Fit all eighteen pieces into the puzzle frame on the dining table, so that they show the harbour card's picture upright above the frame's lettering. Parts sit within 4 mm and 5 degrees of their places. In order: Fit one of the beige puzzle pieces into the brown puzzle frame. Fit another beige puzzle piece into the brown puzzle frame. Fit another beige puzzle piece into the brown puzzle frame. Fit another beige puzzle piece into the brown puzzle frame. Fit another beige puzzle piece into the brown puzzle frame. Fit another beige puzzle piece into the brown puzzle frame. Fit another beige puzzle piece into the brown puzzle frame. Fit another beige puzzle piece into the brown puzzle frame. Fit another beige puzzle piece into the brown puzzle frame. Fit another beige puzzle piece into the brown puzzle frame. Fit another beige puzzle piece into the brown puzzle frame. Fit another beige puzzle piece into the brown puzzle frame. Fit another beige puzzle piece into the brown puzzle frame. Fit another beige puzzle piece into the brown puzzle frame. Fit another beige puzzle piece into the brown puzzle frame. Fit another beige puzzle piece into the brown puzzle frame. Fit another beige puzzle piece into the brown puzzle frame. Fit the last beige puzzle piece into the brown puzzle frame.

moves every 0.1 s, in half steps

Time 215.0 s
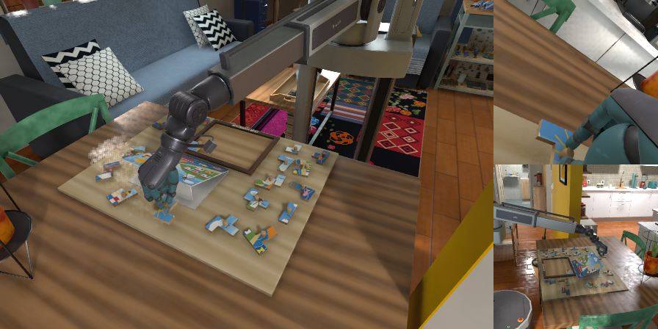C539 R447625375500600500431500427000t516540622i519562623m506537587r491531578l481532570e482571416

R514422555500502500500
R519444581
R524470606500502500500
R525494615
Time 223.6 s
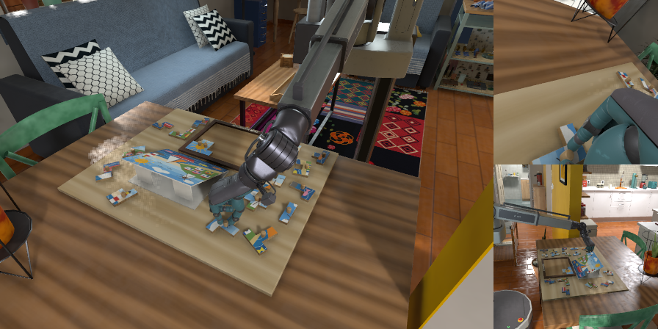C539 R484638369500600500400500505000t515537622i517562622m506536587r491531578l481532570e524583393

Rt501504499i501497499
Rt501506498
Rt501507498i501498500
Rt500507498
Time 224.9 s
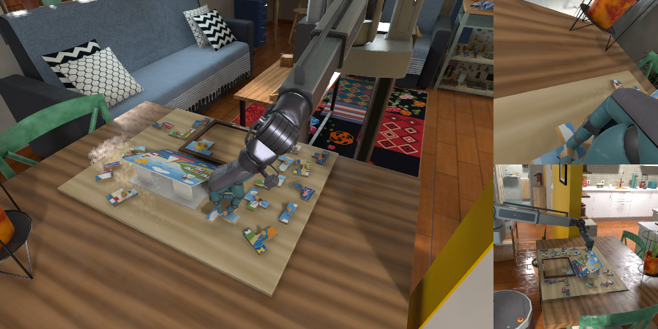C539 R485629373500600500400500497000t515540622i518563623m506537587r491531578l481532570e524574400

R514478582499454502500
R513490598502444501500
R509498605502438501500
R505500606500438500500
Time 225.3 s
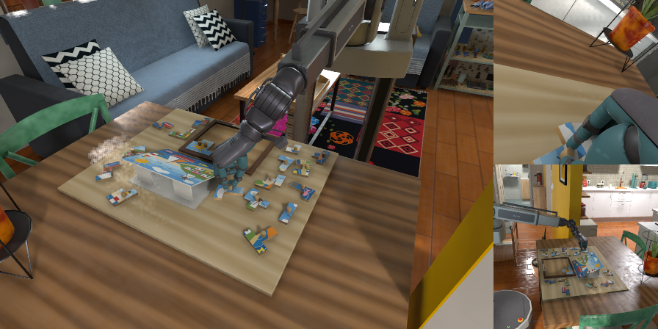C539 R487626392500600500409500459000t515540622i518563623m506537587r491531578l481532570e525571427

R498498606500438500500
R493498605500438500500
R486502605501436498500
R480506605503436499500
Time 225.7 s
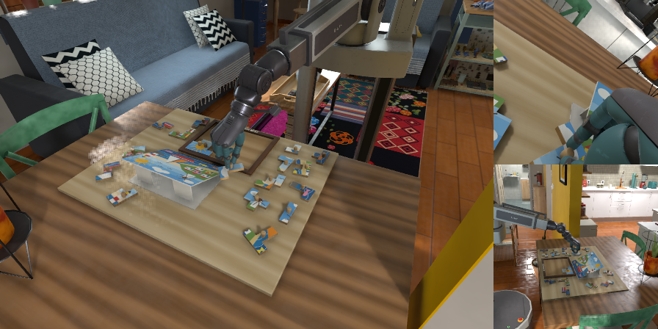C539 R485626414500600500436500423000t515540622i518563623m506537587r491531578l481532570e518570455

R472506604502436501500
R467504601500436500500
R464504596501438498500
R464506587501444498500
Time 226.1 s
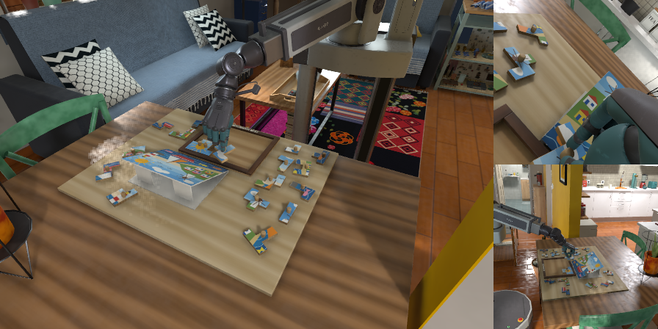C539 R478626434499600500476499403000t515540622i518563623m506537587r491531578l481532570e504571476

R471508573503454499500
R480512552503466499500
R489522528503482499500
R496530511503492499500
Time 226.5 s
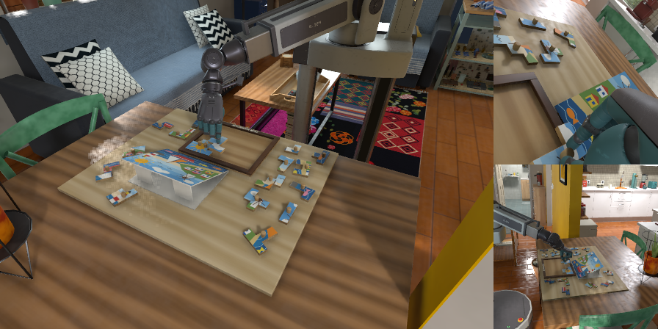C539 R474629446499600499501499400000t515540622i518563623m506537587r491531578l481532570e493573484

R501528504
R501522503
R502512501
hold
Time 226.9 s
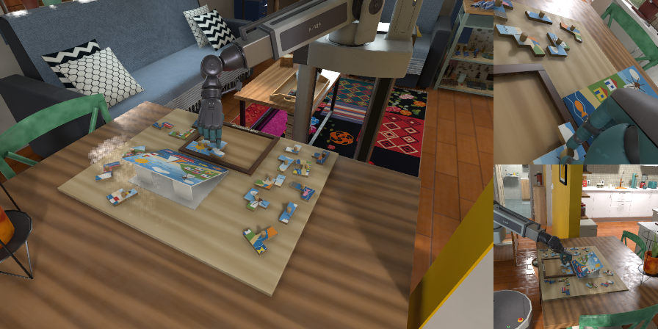C539 R473633446500600500502500400000t515540622i518563623m506537587r491531578l481532570e492577484

hold
hold
hold
R501504503494492500500
R501506503488484498500
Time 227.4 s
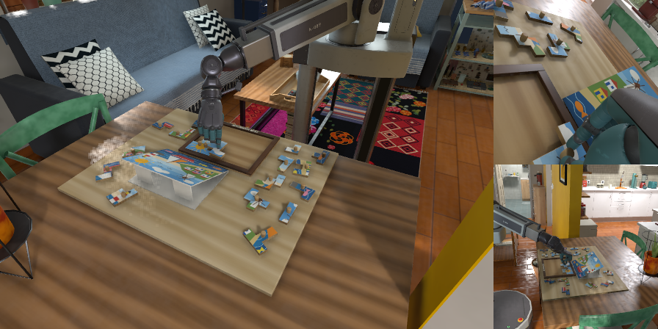C539 R473634446500600499504499400000t515540622i518563623m506537587r491531578l481532570e491577485

R501510503490486499500
R502512501
R500512500500500500500
R500510500
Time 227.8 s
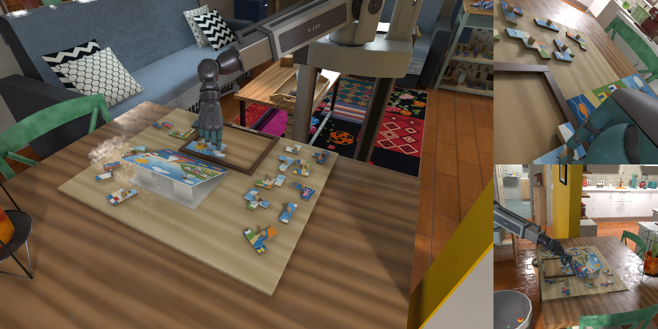C539 R473636446501600495510494401000t515540622i518563623m506537587r491531578l481532570e489580486

R500508500
hold
R502502501
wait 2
Rt499500500i500498500
Ri500499500
Rt500500499i500501500
Rt500500499
Ri500501500
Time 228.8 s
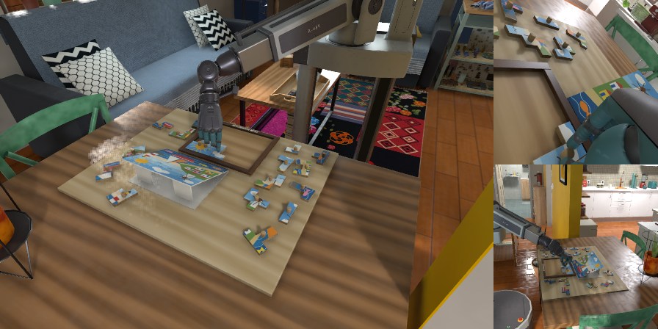C539 R473637446501600495510495401000t515539622i518563623m506536587r491531578l481532570e489581486

Rt500499500i500501500
Rt500497500i500503500
Rt500492500i499505500
Rt500492500i498503500
Ri498501500
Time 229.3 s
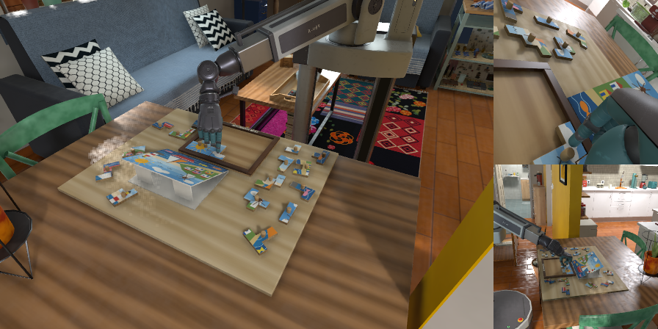C539 R473637446501600495510495401006t515531622i517568623m506536587r491531578l481532570e489581486

R502496501i498499500
R504486501i499498500
R507474498
R511468491500504500500
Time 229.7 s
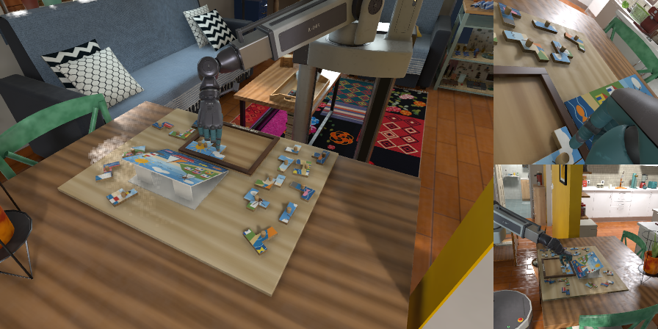C539 R473633445501600495509495401007t515530622i515566623m506536587r491531578l481532570e489578486

R523472474500512500500
R543482450500522500500
R562492429503530499500
R575498412503536499500
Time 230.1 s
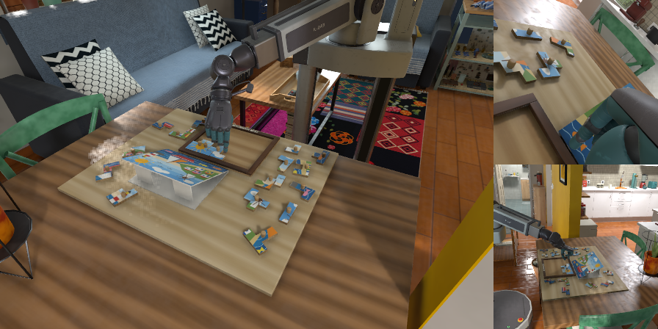C539 R483629434501600497492497400006t515530622i515566623m506536587r491531578l481532570e500574478

R583500402500542500500
R586502399500544500500
R588500398500544500500
R586500397500544500500
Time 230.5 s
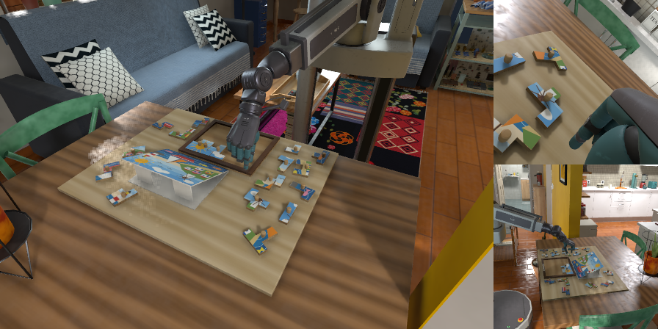C539 R500630413501600498461499408007t515530622i515566623m506536587r491531578l481532570e522574461

R586500397500542500500
R588500398500542500500
R585498401500542500500
R576500411500538500500
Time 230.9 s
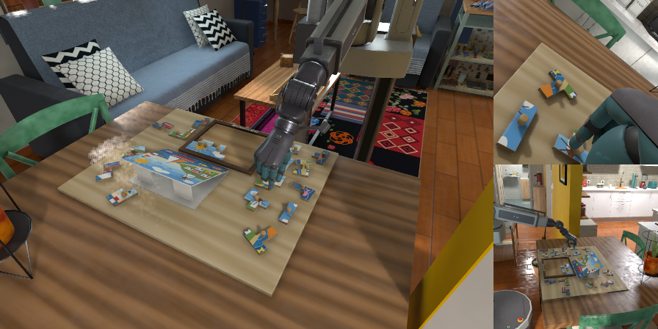C539 R517629392500600500436500424007t515530622i515566623m506536587r491531578l481532570e542574440

R559502430500532500500
R541502454500522500500
R525504474500512500500
R511506491
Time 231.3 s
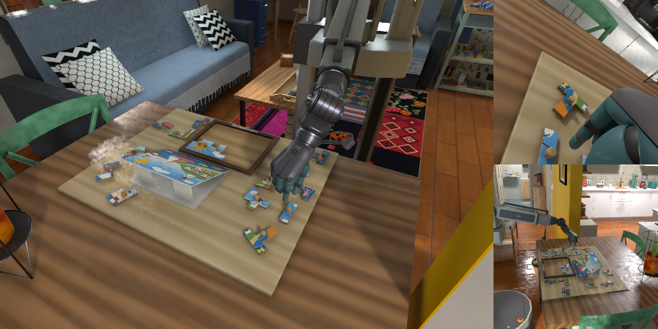C539 R524630383500600500426500433007t515530622i515566623m506536587r491531578l481532570e552574427

R503508499
hold
hold
hold
R502512494
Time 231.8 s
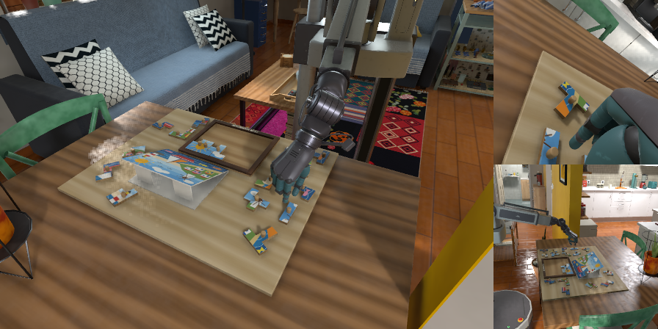C539 R524631383500600500426500433007t515530622i515566623m506536587r491531578l481532570e552575427

R502524486
R502530486
R503530490
R503522497
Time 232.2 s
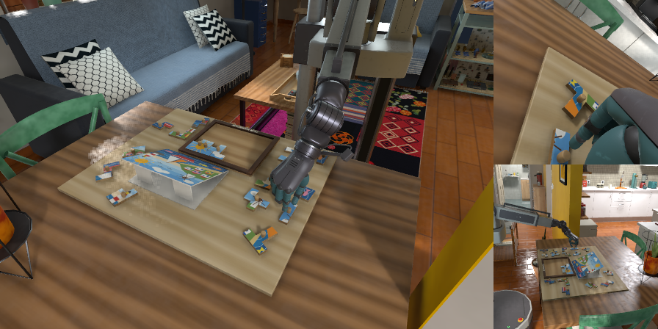C539 R524637380500600500426500433007t515530622i515566623m506536587r491531578l481532570e552580424

R504516499
R504510501
hold
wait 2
R502500501t500502501i501497500
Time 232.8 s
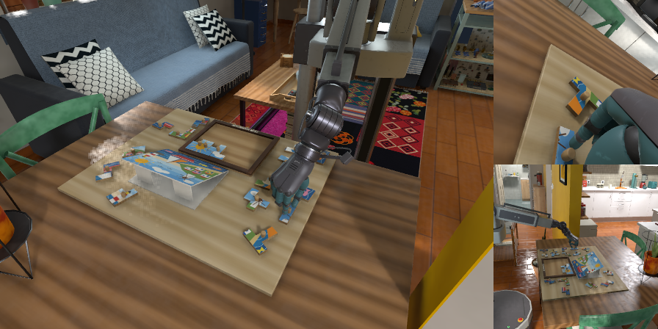C539 R524638380500600500426500433006t515530622i515566623m506536587r491531578l481532570e552582424

hold
Rt500503501
Rt500504500i501497500
Rt500505500
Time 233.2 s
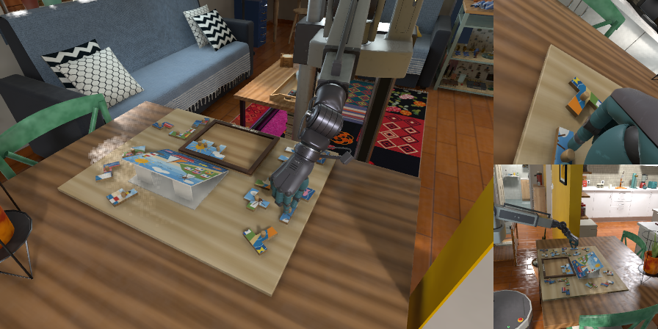C539 R524638380500600500426500433001t515533623i517562622m506536587r491531578l481532570e552581424

Rt501505499i501497499
Rt501505499i501497499
Rt501506499i501498500
hold
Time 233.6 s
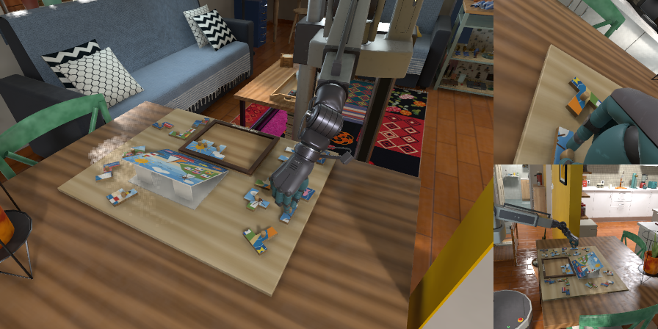C539 R524638380500600500426500433000t516538622i518561622m506536587r491531578l481532570e552582424

Rt500507498
Rt500507498i501498500
Rt500507498i501497500
R502498501
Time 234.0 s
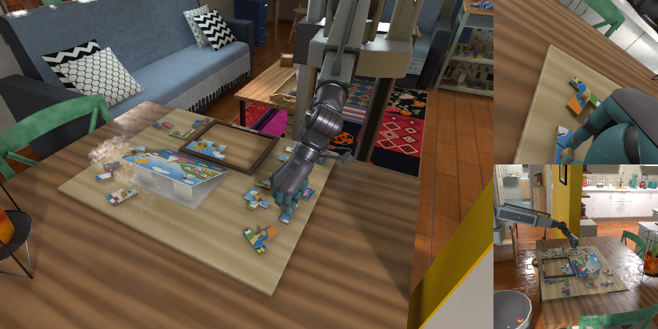C539 R524638380500600500426500433000t516539622i519562622m506536587r491531578l481532570e552581424

R502490501t499507498
R501478503
R500464508500496500500
R493454515500490500500
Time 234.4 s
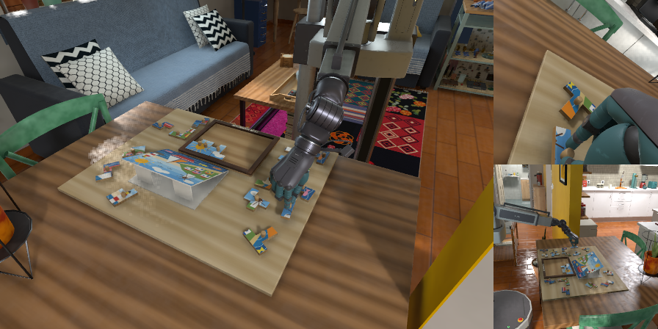C539 R524633381500600500427500432000t515539622i519562622m506537587r491531578l481532570e552578425

R481456528500476500500
R469468545500464500500
R458482562500452500500
R448494574500442500500
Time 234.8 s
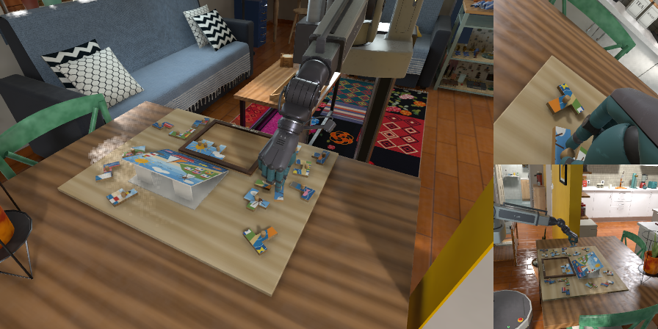C539 R516627391500600500449500414000t515539622i519562622m506537587r491531578l481532570e542571436

R442502580502436501500
R442502580500434500500
R443502581500434500500
R442502580500434500500
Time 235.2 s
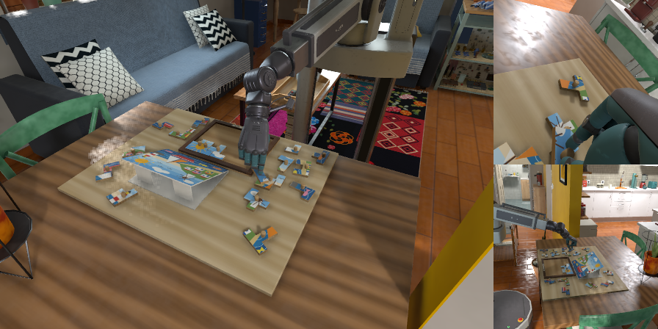C539 R504627408500600500494500400000t515539622i519562622m506537587r491531578l481532570e522571452

R442502580500436500500
R444502579502436501500
R447502578502438501500
R448502574503440499500
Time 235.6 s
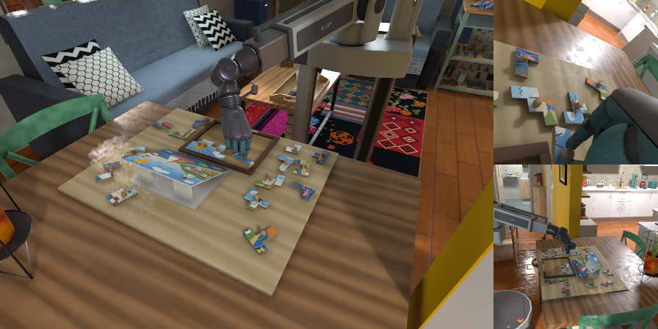C539 R492627424499600498538499408000t515539622i519562622m506537587r491531578l481532570e502571462

R458504560503452499500
R470510541504466499500
R486522525504480499500
R494530513504490501500
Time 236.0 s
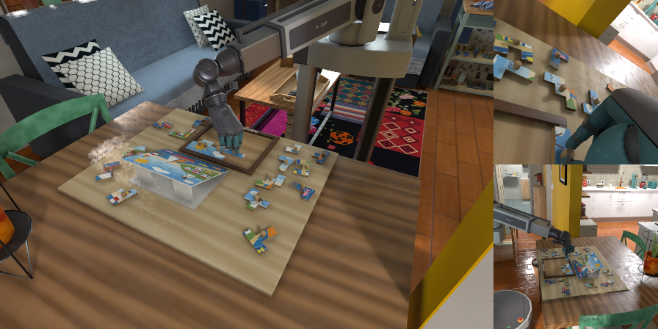C539 R486629431500600499557499418000t515539622i519562622m506537587r491531578l481532570e489573466

R501528504502496501500
R502522501
R502514501
hold
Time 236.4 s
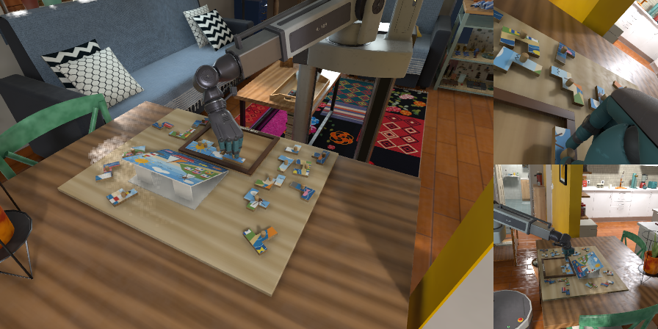C539 R486633431500600500558500419000t515539622i519562622m506537587r491531578l481532570e488577465

hold
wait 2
R502502501499502497500
R500506500497502495500
R499510502
